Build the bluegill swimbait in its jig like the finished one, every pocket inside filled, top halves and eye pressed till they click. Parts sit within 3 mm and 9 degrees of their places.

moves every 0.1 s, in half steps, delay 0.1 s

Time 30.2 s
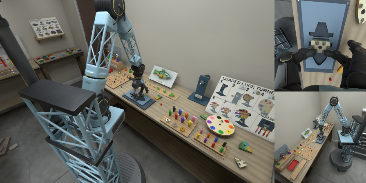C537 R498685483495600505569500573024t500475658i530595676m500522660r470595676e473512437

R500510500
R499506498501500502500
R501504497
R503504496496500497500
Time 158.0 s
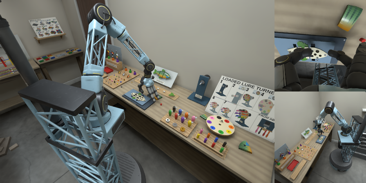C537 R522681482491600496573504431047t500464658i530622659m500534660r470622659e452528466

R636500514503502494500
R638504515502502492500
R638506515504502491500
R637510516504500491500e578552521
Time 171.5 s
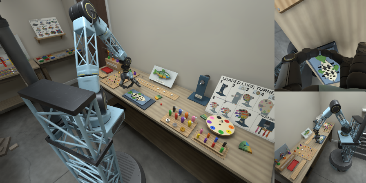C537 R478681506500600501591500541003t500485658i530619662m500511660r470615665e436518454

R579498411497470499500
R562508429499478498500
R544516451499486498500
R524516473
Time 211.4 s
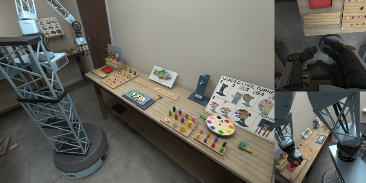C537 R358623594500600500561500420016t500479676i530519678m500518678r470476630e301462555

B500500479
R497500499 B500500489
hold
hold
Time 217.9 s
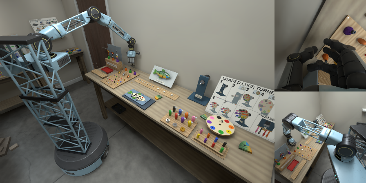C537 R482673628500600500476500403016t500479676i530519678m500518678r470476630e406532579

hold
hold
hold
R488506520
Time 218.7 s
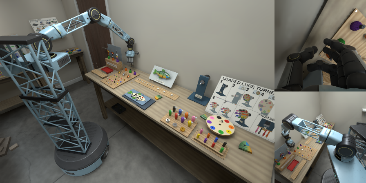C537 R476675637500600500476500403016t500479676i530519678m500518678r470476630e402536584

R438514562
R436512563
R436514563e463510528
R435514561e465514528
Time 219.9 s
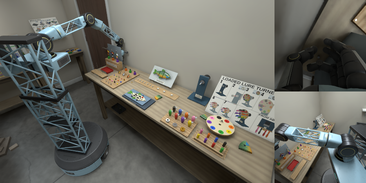C537 R443683669500600500476500403016t500479676i530519678m500518678r470476630e383545599

hold
hold
R484502516
R470502533
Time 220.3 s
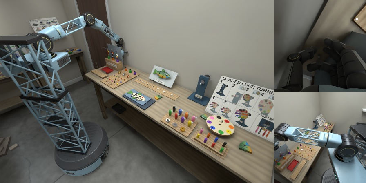C537 R443683669500600500476500403016t500479676i530519678m500518678r470476630e383545600

R458504544
R460502543
R462502539
R468502534
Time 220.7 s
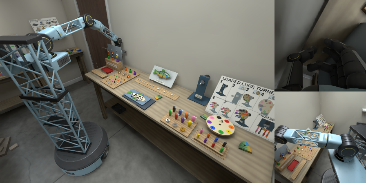C537 R435683678500600500476500403016t500479676i530519678m500518678r470476630e377548603

R479502521
hold
hold
hold
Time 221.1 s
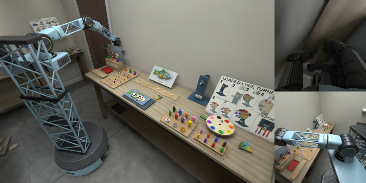C537 R432684681500600500476500403016t500479676i530519678m500518678r470476630e376550604

hold
Ri500502500m500502500
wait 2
Ri500502500m500502500
Rm500502500
Ri500502500m500502500
Ri500502500m500502500
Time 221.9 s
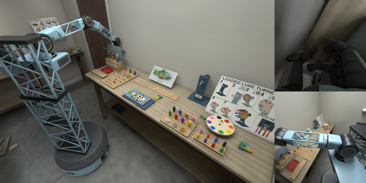C537 R432684681500600500476500403020t500479676i530523678m500522678r470476630e376550604

Ri500502500m500503500
Ri500502500
Ri500502500m500503500
Ri500502500m500503501
Ri500503500
Rm500503500
Ri500503500
Ri500503500m500502500e514496492
Ri500503500m500503500e523494487
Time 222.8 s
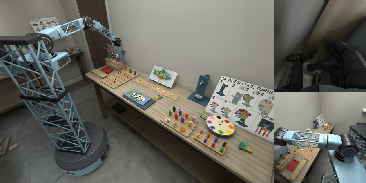C537 R432684681500600500476500403026t500479676i530528678m500528679r470476630e377550603

Ri500503500m500503500e523494487
Ri500503500m500503500
Ri500503500m500503500
Ri500503500m500503500
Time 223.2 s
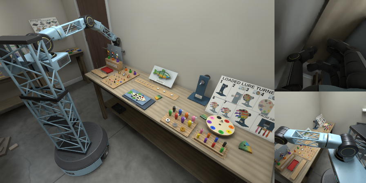C537 R432684681500600500476500403029t500479676i530531678m500531679r470476630e380549602

Ri500503500m500503500
Ri500503500m500503500
Ri500503500m500503500
Ri500512500m500514500
R500502500m500514500
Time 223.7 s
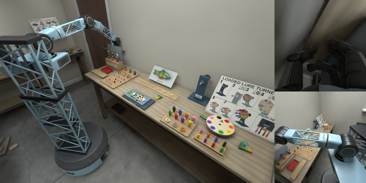C537 R432684681500600500476500403036t500479676i530538678m500538679r470476630e379549602

Rm500514499
R500504500
R500504500
Rm500502500
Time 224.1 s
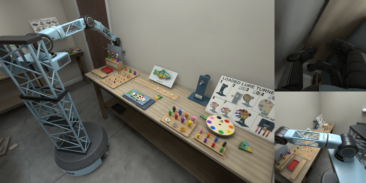C537 R432684681500600500476500403049t500479676i530546678m500551678r470476630e380550602

R499504498m500503500
R499504498m500503499
R499506498m500504499
R499506498
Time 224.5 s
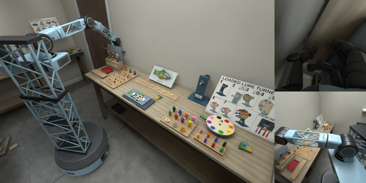C537 R432685682499600499476499403050t500479676i530546678m500553678r470476630e380551602

R499506498m500503499
Rm500502499
R499506498m500501500
Rm500500501
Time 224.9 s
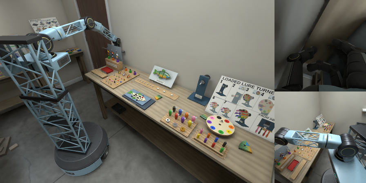C537 R432686682499600499476499403051t500479676i530546678m500554677r470476630e380552602

Rm500499501
Rm500498501
Rm500497501
Rm500498500
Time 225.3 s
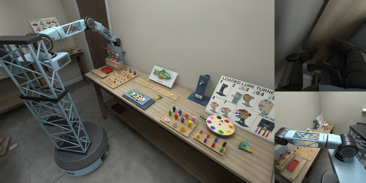C537 R432686681499600499476499403049t500479676i530546678m500551679r470476630e380552602

R498504501m500500499
R498514501m500502499
R500520500m500503499
R500520500m500505499
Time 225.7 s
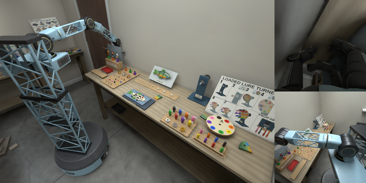C537 R432688682499600499476499403049t500479676i530546678m500551678r470476630e380554602

R499514498m500506499
R499510498
hold
Rm500501500
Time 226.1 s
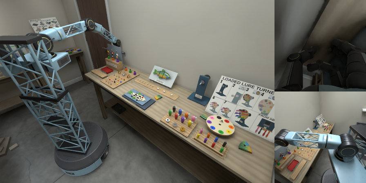C537 R432690682499600499476499403052t500479676i530546678m500555677r470476630e380555602

Rm500499501
Rm500496502
Rm500494502
Rm500495501
R501500497m500498499
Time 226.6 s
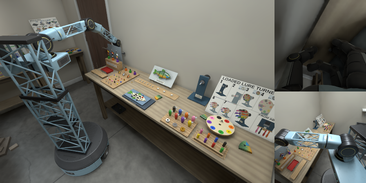C537 R432690682500600500476500403050t500479676i530546678m500552679r470476630e380555602

R501498497t500500499m500499498
Rm500501498
R501498497m500503500
Rt500500501m500506500
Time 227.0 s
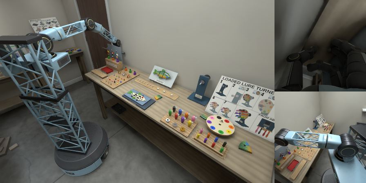C537 R432690681500600500476500403048t500479675i530546678m500550678r470476630e380554602

Rt500500501m500509501
Rm500506500
Rm500485501
Rm500483500
Rm500486500
hold
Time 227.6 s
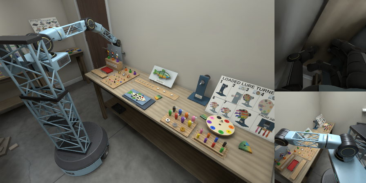C537 R432690681500600500476500403038t500479676i530546678m500541679r470476630e380554602

hold
hold
hold
hold
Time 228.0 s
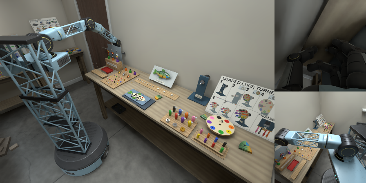C537 R432690681500600500476500403036t500479676i530546678m500538679r470476630e380554602

hold
Rt500502500m500487500
hold
Rm500487500
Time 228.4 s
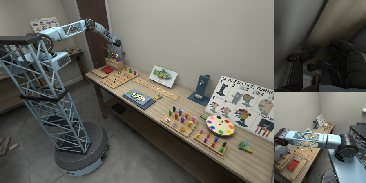C537 R432690681500600500476500403029t500480676i530546678m500532679r470476630e380554602

Rm500489499
hold
hold
hold
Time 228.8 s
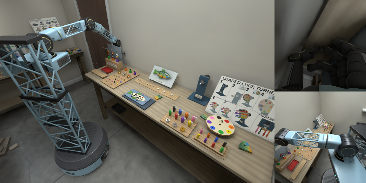C537 R432690681500600500476500403015t500481676i530546678m500520678r470476630e380554602

hold
hold
hold
hold
R499498498
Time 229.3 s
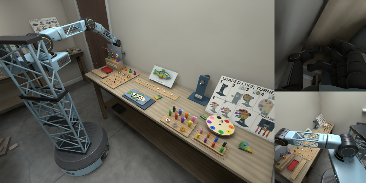C537 R432690681500600500476500403015t500481676i530546678m500519678r470476630e380554602

R498498496
hold
hold
hold
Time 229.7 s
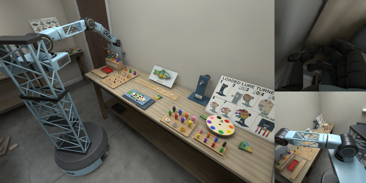C537 R432689681500600500476500403012t500482676i530545679m500518678r470476630e380553602

Rt500503500i500498501m500498500
R500500500
Rt500503500
Rt500503500i500498501m500498501
Rt500502500
Rm500498500
Rt500502499i500498501m500496499
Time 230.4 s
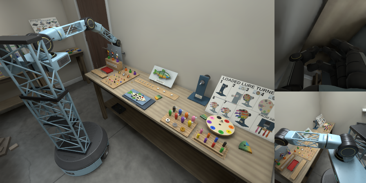C537 R432689681500600500476500403009t500485676i530543680m500517679r470476630e380553602

hold
Rt500503499i500498500
Ri500497500m500496499
Rt500503499
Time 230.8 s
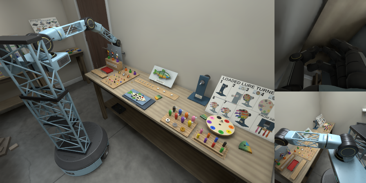C537 R432689681500600500476500403008t500485676i530542680m500516679r470476630e380553602

Rt500503498
hold
R500498500t500499500
R500496500t500500501i500499500
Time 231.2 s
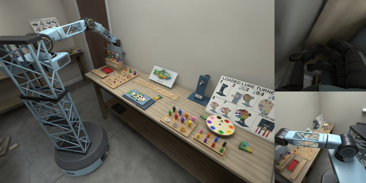C537 R432689681500600500476500403007t500485675i530540680m500516679r470476630e380553602

R500492500i500499500
R499490498
R499492498t500503500m500496499
Rt500504499
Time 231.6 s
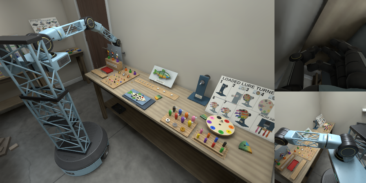C537 R432688680500600500476500403008t500484677i530539680m500515679r470476630e380552602

R500498500
hold
hold
R510496490
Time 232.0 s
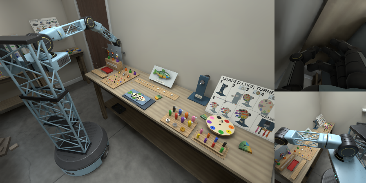C537 R432688680500600500476500403007t500485677i530539680m500515679r470476630e380551602

R524494478
R542492461
R553494448
R558498440
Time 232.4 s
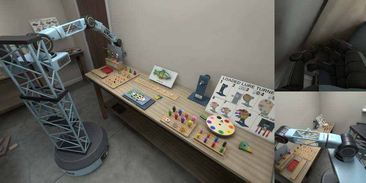C537 R439687674500600500476500403007t500485677i530539680m500515679r470476630e384548599

R560498439e543480470
R563498440e543482467
R562498438499500498500e543486470
R563498440e538486470
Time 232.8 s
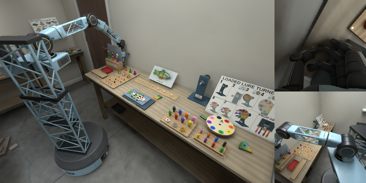C537 R451686661500600500476500403007t500485677i530539680m500515679r470476630e393545593

R560498439
R563496440
R562500438
R563498440
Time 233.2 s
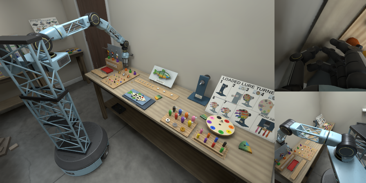C537 R464686649500600500476500403007t500485677i530539680m500515679r470476630e400543587

R562498438
R560498439
R562500438
R563500440
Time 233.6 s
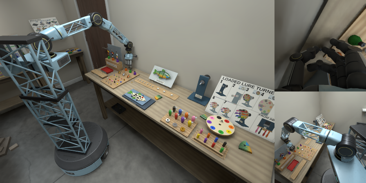C537 R477686637500600500476500403007t500485677i530539680m500515679r470476630e408543580

R563500440
R563500440
R563500440
R560500439
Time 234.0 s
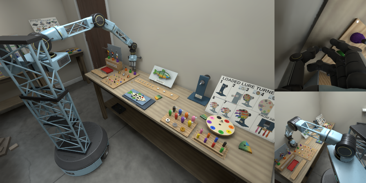C537 R489686625500600500476500403007t500485677i530539680m500515679r470476630e415545573

R560498439
R561498441e538512454
R560500439e540516453
R557502434e537514455
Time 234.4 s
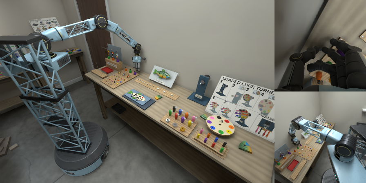C537 R502686612500600500476500403007t500485677i530539680m500515679r470476630e423547565

R552502433e530508458
R543502428502500499500e526498460
R536502428
R529502436
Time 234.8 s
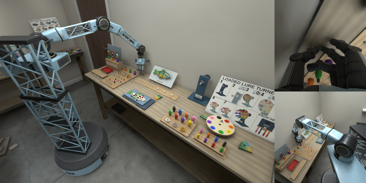C537 R511686598501600500476500403007t500485677i530539680m500515679r470476630e428548556

R520502453
R512500475
R504500491
hold
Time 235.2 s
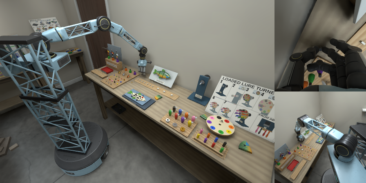C537 R514687592501600500476501403007t500485677i530539680m500515679r470476630e430547553

hold
hold
R498504501
R498510501
R498512501
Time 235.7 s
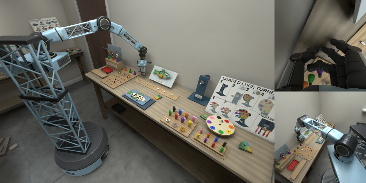C537 R514688592501600500476500403007t500485677i530539680m500515679r470476630e430548553

R500508500
hold
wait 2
Rt500498500i500496499m500502500
hold
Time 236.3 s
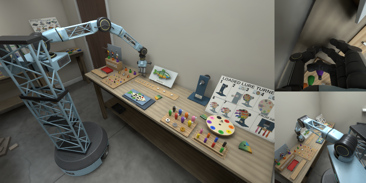C537 R514689592501600500476500403008t500484677i530538680m500516679r470476630e430549553

Ri500496499
Rt500498500i500496499m500502500
Ri500496499
Rt500498499
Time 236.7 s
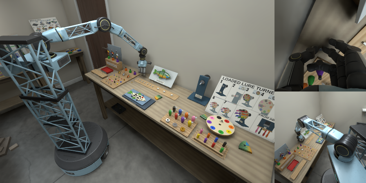C537 R514689592501600500476500403013t500482677i530533679m500518680r470476630e430549553

Rt500498499i500497500m500502499
hold
Rt500498499i500498500
Rt500498499i500497500m500502499
Rt500497500
Rt500496500i500497500m500502500
Ri500497500m500502500
R499492498t500497500i500494499
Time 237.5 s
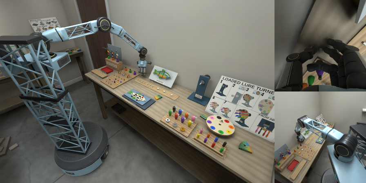C537 R514689592501600500476500403021t500477676i530528679m500521678r470476630e430549553

R500476500
R495460496500504500500
R487450489500510500500i500499500
R477450479498516501500
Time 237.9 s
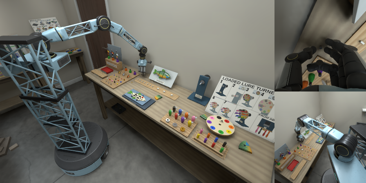C537 R513684591501600500474500403024t500475676i530523678m500522678r470476630e429542553

R473452472498520501500
R478464476501518502500
R488482486501510502500
hold
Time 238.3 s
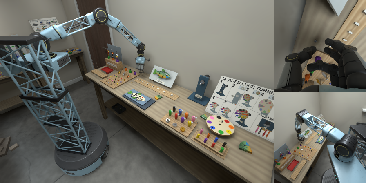C537 R509675587500600501462501407024t500475676i530523678m500522678r470476630e427531552

hold
hold
Rt500480501i500542505m500524501r500518528
Rt500471500i500593486r500588553
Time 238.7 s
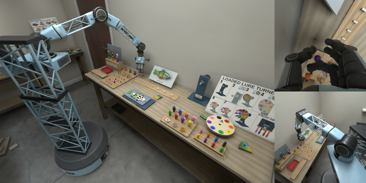C537 R508675586500600500462500407026t500474676i530524679m500523678r470476631e427532552

Rt500474500m500525500r500646520
Rt500478499i500549481m500520499r500626493
Rt500483499i500516490m500517499
Rt500485499i500513490m500515499
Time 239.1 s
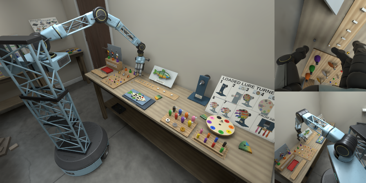C537 R508675586500600500462500407086t500445676i530613666m500554679r470615665e427532552

Rt500487500m500513500
Rt500485500m500512500
Rt500487500m500511500
Rt500488500m500511500
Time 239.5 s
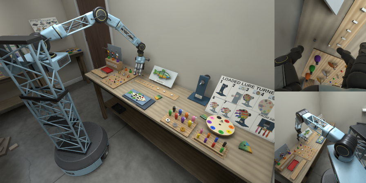C537 R509675586500600500462500407119t500428676i530624658m500571678r470624657e427532552

Rt500503501i500501499m500498500
R500496500t500518500m500491500
R500492500t500517500m500489500
R498490501t500509499m500491499
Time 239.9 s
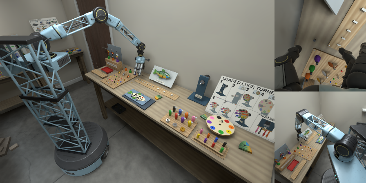C537 R509675586500600500462500407113t500433677i530625657m500570678r470624657e427531552

R498492501m500491500
Rm500490500
R503498501t500504500m500489500
R504502503t500507500m500488500
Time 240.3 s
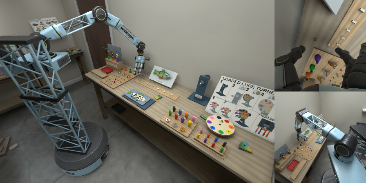C537 R509674587500600500462500407097t500437676i530625657m500558678r470624657e427531552

R505504504t500509500m500488497
R506508506t500508500m500488492
R506508506t500507500m500489488
R506508506t500507498m500490485
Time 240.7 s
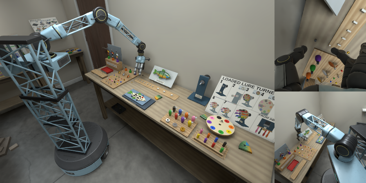C537 R510675587500600500462500407073t500446676i530625657m500542673r470624657e427533553

R506508506t500509493m500491490
R506510506t500511488m500491495
R507510505t500511485m500490499
R506510503t500510488m500489500
